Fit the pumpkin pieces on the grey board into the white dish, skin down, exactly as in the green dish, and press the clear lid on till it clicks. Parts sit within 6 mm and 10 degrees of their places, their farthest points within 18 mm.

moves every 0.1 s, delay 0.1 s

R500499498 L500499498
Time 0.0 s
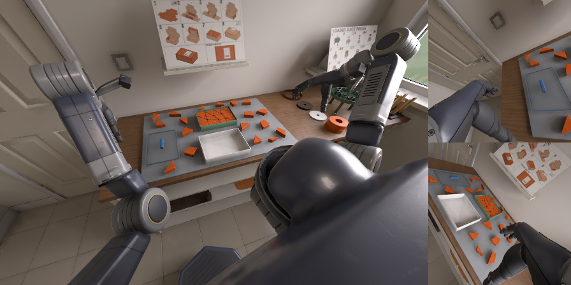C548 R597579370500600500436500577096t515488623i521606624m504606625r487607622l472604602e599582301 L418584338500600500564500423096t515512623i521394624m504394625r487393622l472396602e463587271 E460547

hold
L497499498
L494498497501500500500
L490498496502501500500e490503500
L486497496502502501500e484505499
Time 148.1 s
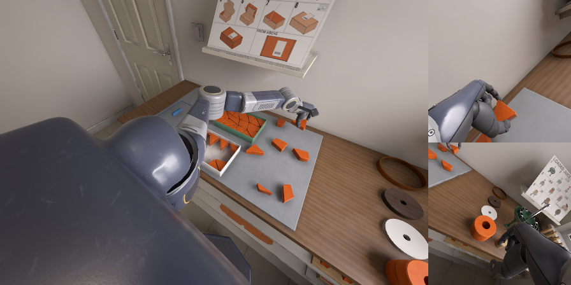C551 R629603202500600500569500573021t515521624i515572626m506544574r490540566l478539559e567572121 L611621377532595500417528452030t515484624i515423625m507455563r490457555l478458551e493572349 E553550

L447499491497515503500e452513501
L445499490496516504500e456515498
L445499490495517504500e460514495
L444499490496517505500e464512493
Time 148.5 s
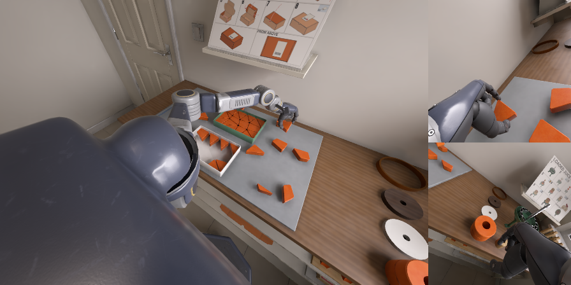C551 R629603202500600500569500573021t515521624i515572626m506544574r490540566l478539559e568572121 L591621374528596492409524467030t515484624i515423625m507455563r490457555l478458551e478576349 E553550

L444499490496517505500e467508492
L444499490496517505500e471505492
L444499490497517504500e472504491
L445499490498516504500e473503490
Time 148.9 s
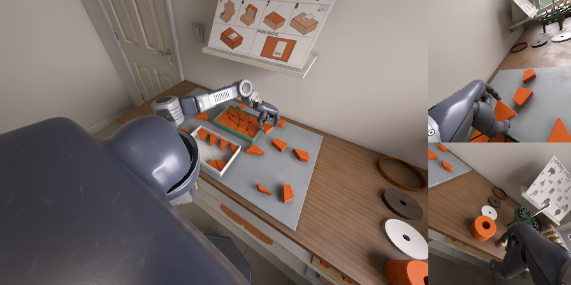C551 R629603203500600500569500573021t515521624i515572626m506544574r490540566l478539559e568572121 L567621370518597482402516489030t514484624i515423625m507455563r490457555l478458551e462580346 E553550

L445500490498516504500e475500490
L444499490498517504500e476498490
L444499490499517504500e478498490
L445499490499517503500e478497489
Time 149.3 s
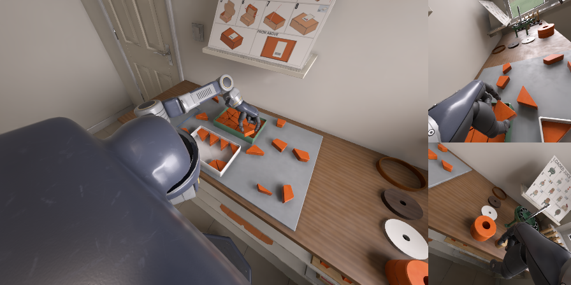C551 R629603203500600500569500573021t515521624i515572626m506544574r490540566l478539559e568572121 L543621366508597477401511513030t514484624i515423625m507455563r490457555l478458551e450581341 E553550

L444499489499516503500e479495489
L444499489499516504500e480496488
L444499489500517504500e482494489
L445500489500517504500e482492489
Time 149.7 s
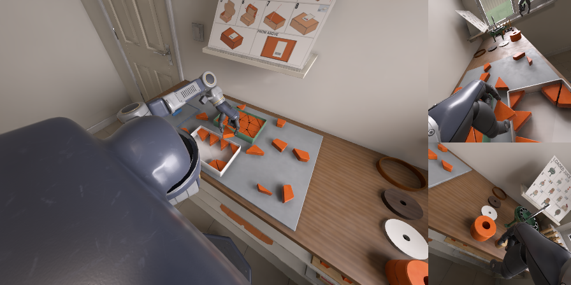C551 R629603203500600500569500573021t515521624i515572626m506544574r490540566l478539559e568572121 L518621362498597476407507535030t514484624i515423625m507455563r490457555l478458551e440580336 E553550

L445500489500516504500e482492488
L446500490500516503500e483493487
L450500490500515503500e485492488
L462501492500511503500e488487492
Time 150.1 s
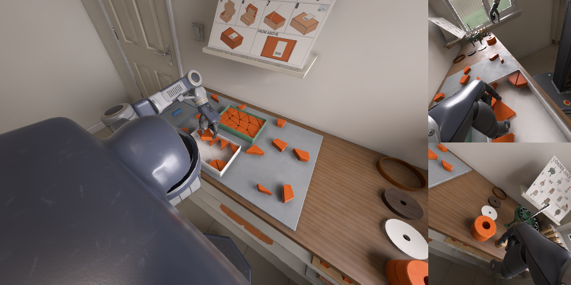C551 R629603203500600500569500573021t515521624i515572626m506544574r490540566l478539559e569572121 L492622358487597479419502559030t514484624i515423625m507455563r490457555l478458551e430576329 E553550

L476501495500507502500e492485496
L488500498e496490498
L496499499
hold
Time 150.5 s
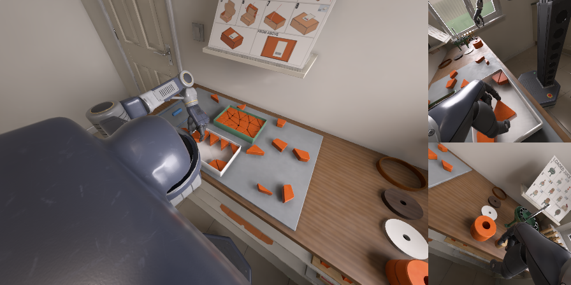C551 R629603203500600500569500573021t515521624i515572626m506544574r490540566l478539559e569572122 L483622357483597481425500566030t514484624i515423625m507455563r490457555l478458551e427572327 E553550

hold
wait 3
L500503499
L500508498
L500513498
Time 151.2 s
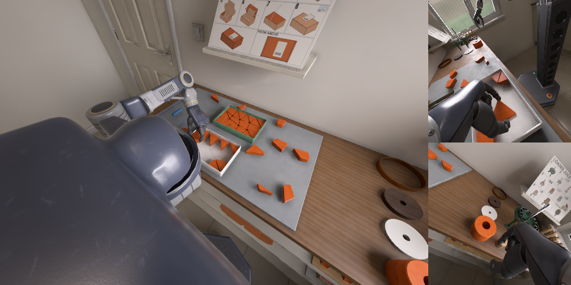C551 R629603203500600500569500573021t515521624i515572626m506544574r490540566l478539559e569572122 L483623357483597481425500566030t514484624i515423625m507455563r490457555l478458551e428573327 E553550

L500515499
L499515499
L500514499
L499512499e501504500
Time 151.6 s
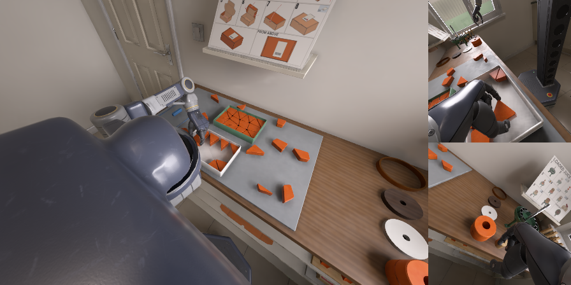C551 R629603203500600500569500573021t515521624i515572626m506544574r490540566l478539559e569572121 L483629356483597480425500566030t514484624i515423625m507455563r490457555l478458551e428576327 E553550

L499510499e501502501
L499508499e501501501
L500506499t502488499e501502500
hold
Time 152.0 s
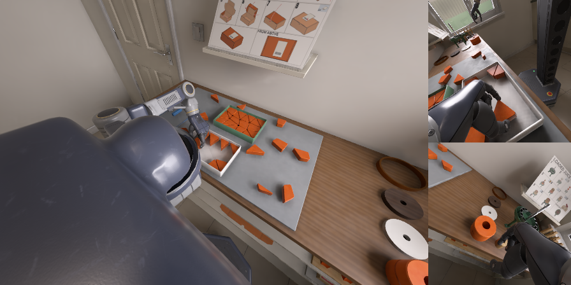C551 R629603203500600500569500573021t515521624i515572626m506544574r490540566l478539559e569572122 L483634356483597480425500566030t514484624i515423625m507455563r490457555l478458551e428577327 E553550

hold
L499501499
hold
Lt501491499i501509499
Lt500497500i500503500
Lt500501500i500499500
Lt500502500i500498500
Lt500503500i500497500
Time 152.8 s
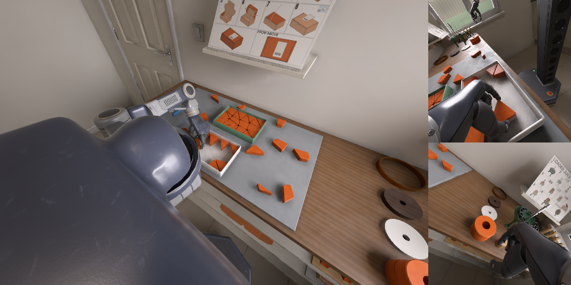C550 R629603203500600500569500573021t515521624i515572626m506544574r490540566l478539559e569572122 L483635356483597481425500566033t515486625i515422625m507455563r490457555l478458551e429578327 E553550

Lt500503500i500497500
Lt500503500m500500501
Lm500501505r500501502l500501501
Li500499500m500501506r500502506l501502505
L500498499503500503500m500500506r500502504l500502504
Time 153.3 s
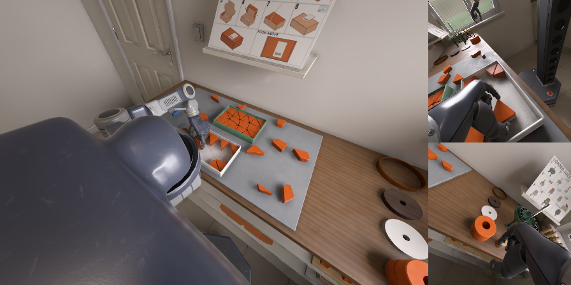C551 R629603203500600500569500573021t515521624i515572626m506544574r490540566l478539559e569572122 L483635356483597481425500566037t515489625i515418625m507455564r490457556l478458551e429578327 E553550

L501497498505500506500m500500506r500502507l500502506
L502496497508500510500m500501505l500501504
L502495497511500513500r500501505l501500504
L502494497512500513500m500500502l501500502
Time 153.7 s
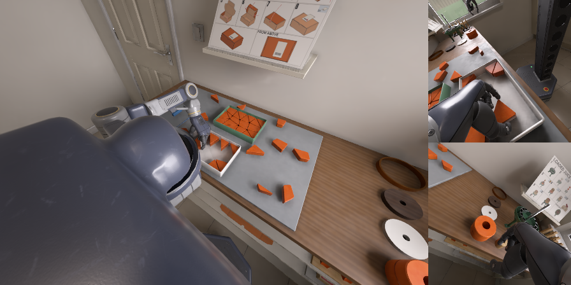C551 R629603203500600500569500573021t515521624i515572626m506544574r490540566l478539559e569572121 L484634356472595490425485565037t515489624i515418625m507456573r490460564l478461558e428574328 E553550

L502495497512500513500t500499500e501481505
L500496500510500511500
L497497503507500508500
L493498507503500504500
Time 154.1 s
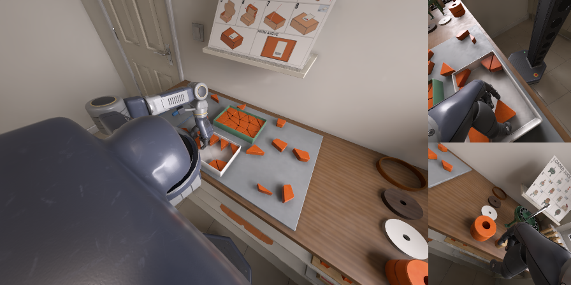C550 R629603203500600500569500573021t515521624i515572626m506544574r490540566l478539559e569572122 L483632357455589505430462561037t515489624i515418625m507456574r490460566l479461559e428567330 E553550

L491499509
L490499510
L491500509
L494500506
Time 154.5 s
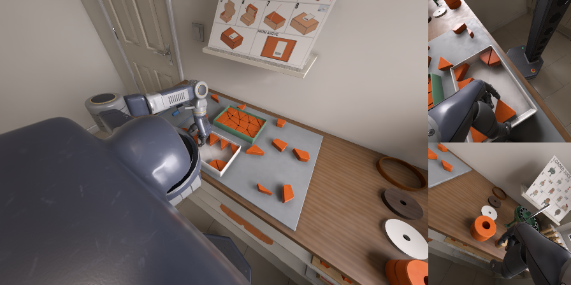C551 R629603203500600500569500573021t515521624i515572626m506544574r490540566l478539559e569572121 L480631360453588506431459560037t515489625i515417625m507456574r490460566l479461559e429567330 E553550

L496499503
L498499501
hold
L500497498
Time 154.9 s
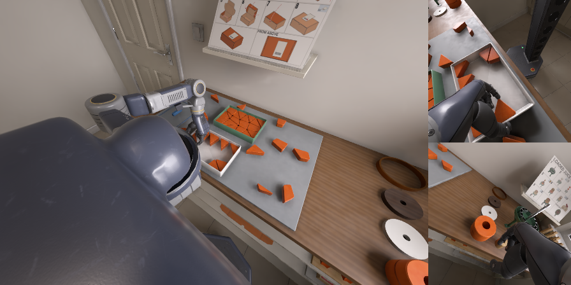C551 R629603203500600500569500573021t515521624i515572626m506544574r490540566l478539559e569572122 L479631362453588506431459560037t515489625i515417625m507456574r490460566l479461559e429567330 E553550

L501493497
L502485496
L503478494e499487500
L503478495e498486499
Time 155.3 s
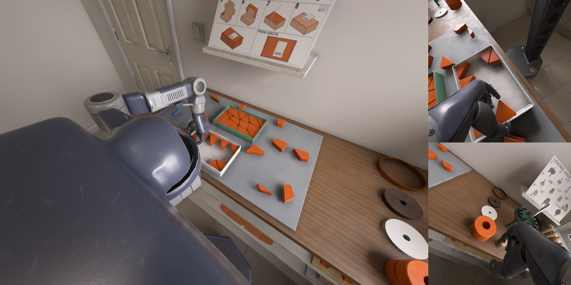C551 R629603203500600500569500573021t515521624i515572626m506544574r490540566l478539559e569572121 L479627361453588506431459560037t515489625i515417625m507456574r490460566l479461559e428564329 E553550

L502483496
L501491497
L500497499
hold
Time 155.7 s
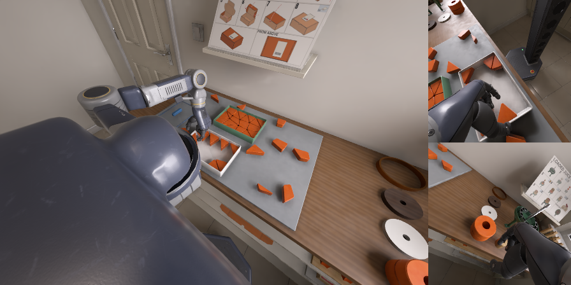C550 R629603203500600500569500573021t515521624i515572626m506544574r490540566l478539559e569572122 L480621360453588506431459560037t515489625i515417625m507456574r490460566l479461559e428561330 E553550

hold
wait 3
L499494499
L499488499
L499485499
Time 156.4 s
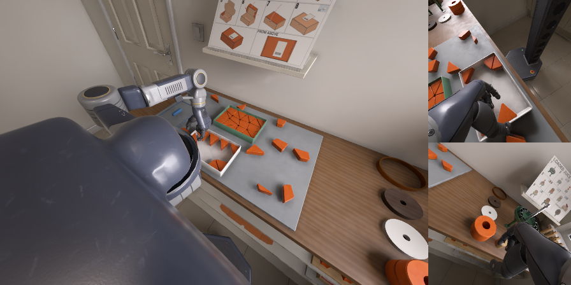C551 R629603203500600500569500573021t515521624i515572626m506544574r490540566l478539559e569572121 L480619360453588506431459560037t515489625i515417625m507456574r490460566l479461559e428560329 E553550

L499487499
L500492499
hold
L499499499
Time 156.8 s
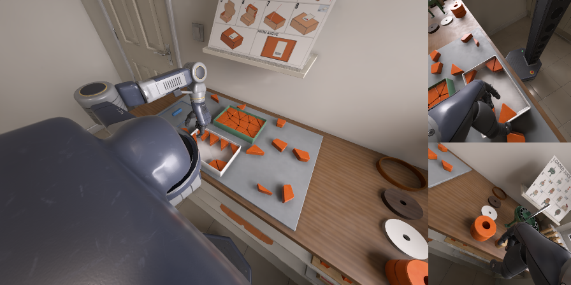C550 R629603203500600500569500573021t515521624i515572626m506544574r490540566l478539559e569572122 L480615360453588506431459560037t515489625i515417625m507456574r490460566l479461559e428559329 E553550

hold
B500501500
B498507500
B494520500
B489534500
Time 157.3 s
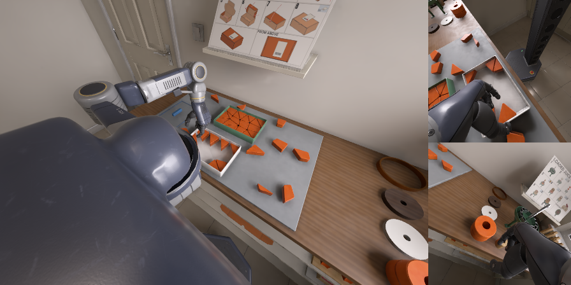C550 R629604203500600500569500573021t515521624i515572626m506544574r490540566l478539559e566572123 L480615360453588506431459560037t515489625i515417625m507456574r490460566l479461559e425559331 E553550

B486545500
B484552500
B483556500
B483556500
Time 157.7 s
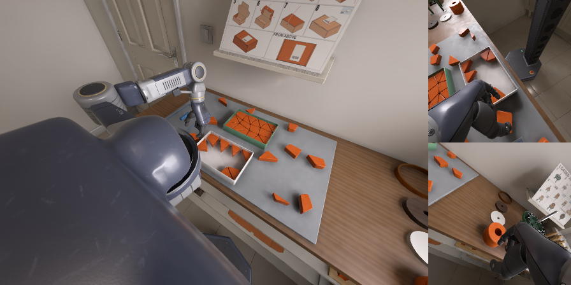C551 R629603203500600500569500573021t515521624i515572626m506544574r490540566l478539559e566572123 L480615360453588506431460560037t515489625i515417625m507456574r490460566l479461559e425559331 E553550

B484552500
B486544500
B489534500
B493521501
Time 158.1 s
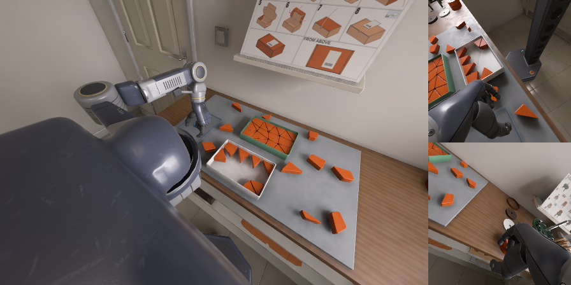C551 R629603202500600500569500573021t515521624i515572626m506544574r490540566l478539559e568572122 L481615360454588506431460560037t515489625i515417625m507456574r490460566l479461559e428559329 E553550

hold
hold
hold
hold
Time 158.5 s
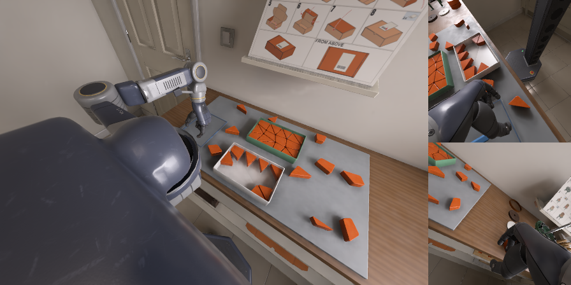C551 R630603202500600500569500572021t515521624i515572626m506544574r490540566l478539559e569572121 L481615359454588506431460560037t515489625i515417625m507456574r490460566l479461559e429559329 E553550

hold
hold
hold
hold
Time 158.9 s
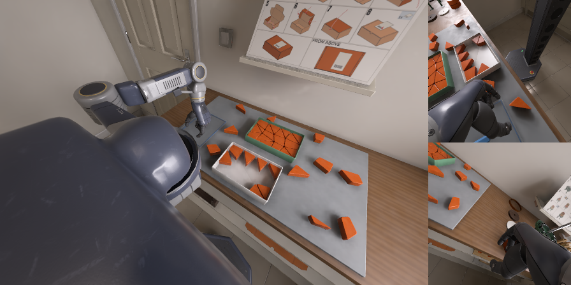C551 R629603203500600500569500573021t515521624i515572626m506544574r490540566l478539559e569572121 L480615360453588506431460560037t515489625i515417625m507456574r490460566l479461559e428559329 E553550

hold
hold
E497500
E479500
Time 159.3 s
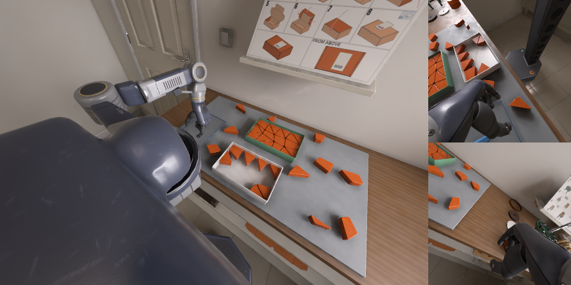C550 R629603203500600500569500573021t515521624i515572626m506544574r490540566l478539559e568572122 L480615360453588506431459560037t515489625i515417625m507456574r490460566l479461559e428559330 E553550

E452500
E430500
E425500
E443500
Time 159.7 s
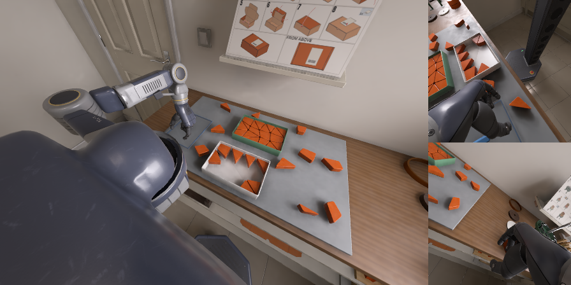C551 R631603229500600500553500585021t515521624i515572626m506544574r490540566l478539559e589572137 L454615353453588497420459545037t515489625i515417625m507456574r490460566l479461559e409559312 E541550

hold
hold
hold
hold
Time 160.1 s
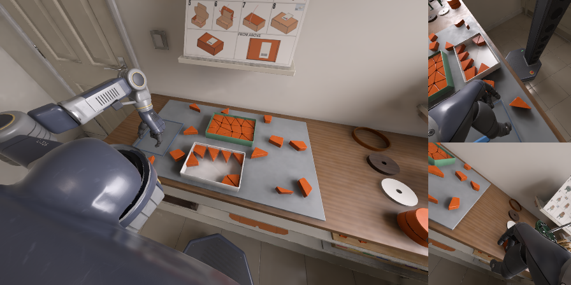C551 R630603248500600500539500592021t515521624i515572626m506544574r490540566l478539559e601572151 L435615344454588489414459532037t515489625i515417625m507456574r490460566l479461559e397559297 E532550

hold
hold
L507500500500497499500t500502500i500498500
L517501501500494499500t500510500i500491500
L531501502500490498500i500491500
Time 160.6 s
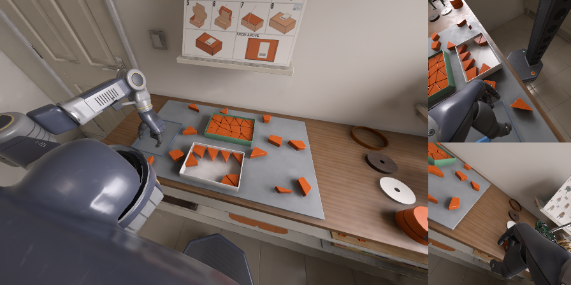C551 R630603249500600500539500592021t515521624i515572626m506544574r490540566l478539559e601572152 L437615344455589488413460529039t515490625i515416625m507456574r490460566l479461559e397559297 E532550

L543502504499486497500t500507500e508505517
L550503505499484496500e511506520
L553503504500483496500e512506520
L553502504500482496500e513506520
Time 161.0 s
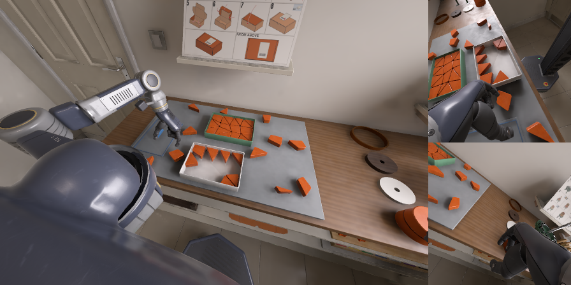C551 R629603249500600500539500592021t515521624i515572626m506544574r490540566l478539559e601572151 L457617345463590478407464511051t515499625i515408625m507456574r490460566l479461559e401562304 E532550

L552502504500482496500e513505519
L552502504501482496500e515507519
L552503504501482496500e516506519
L553503504502483495500e517503519
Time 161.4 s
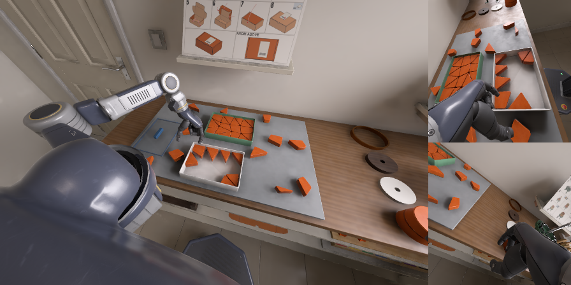C551 R629603249500600500539500592021t515521624i515572626m506544574r490540566l478539559e601572151 L484618347476592469406470482051t515499625i515408625m507456574r490460566l479461559e409565315 E532550

L552504504502483496500e518503519
L552502504502482496500e521501520
L552503503502482496500e524498521
L552503503502482496500e526497521
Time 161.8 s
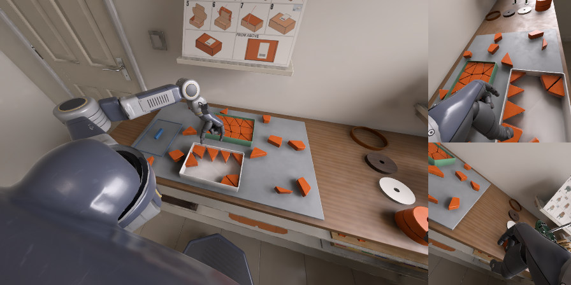C551 R629603249500600500539500592021t515521624i515572626m506544574r490540566l478539559e601572151 L505620349489594467412475461051t515499625i515408625m507456574r490460566l479461559e415565322 E532550

L552502504502482496500e529496521
L552501504503482497500e532494521
L552502504503482497500e537490522
L552502504503482497500
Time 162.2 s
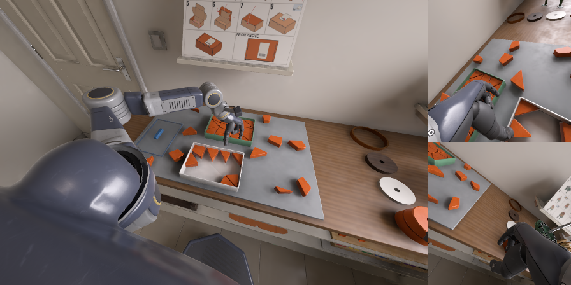C551 R629603248500600500539500592021t515521624i515572626m506544574r490540566l478539559e601572151 L529621350502595468424480438051t515499625i515408625m507456574r490460566l479461559e429563331 E532550

L552501503503482497500
L552500503504481497500
L552499503504481497500
L552499503504482497500e556497508
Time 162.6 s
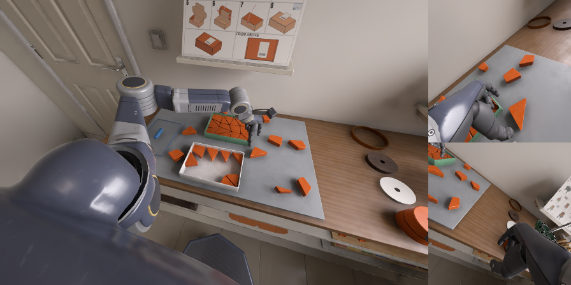C551 R629603248500600500539500592021t515521624i515572626m506544574r490540566l478539559e601572151 L555621352515596476446487417051t515499625i515408625m507456574r490460566l479461559e454559340 E532550

L552500503504482498500e561496503
L553500503504482498500e562499498
L553499503504482498500e564502492
L552498503504482499500e564503486
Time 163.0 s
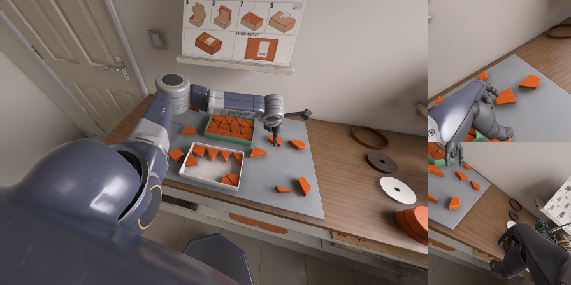C551 R629603248500600500539500592021t515521624i515572626m506544574r490540566l478539559e600572151 L576621353522596484466492406051t515499625i515408625m507456574r490460566l479461559e474559340 E532550

L551501502504482499500e567504478
L549505502504483499500
L544509502503485499500
L531509502503489499500
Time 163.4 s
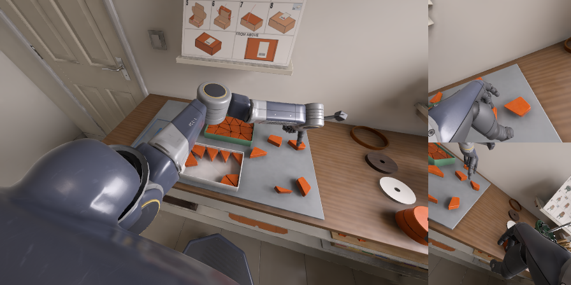C551 R629603248500600500539500592021t515521624i515572626m506544574r490540566l478539559e600572151 L601623355525597497494498400051t515499625i515408625m507456574r490460566l479461559e508562327 E532550

L517509501502493500500
L506505501501496500500
hold
hold
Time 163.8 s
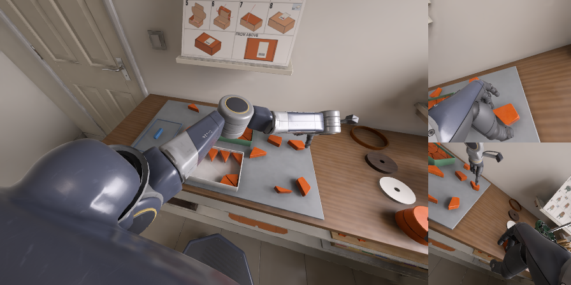C551 R629603248500600500539500592021t515521624i515572626m506544574r490540566l478539559e600572151 L607626355526597500501500400051t515499625i515408625m507456574r490460566l479461559e515565321 E532550

hold
hold
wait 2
L499506500t500496500i500506500
L499513500
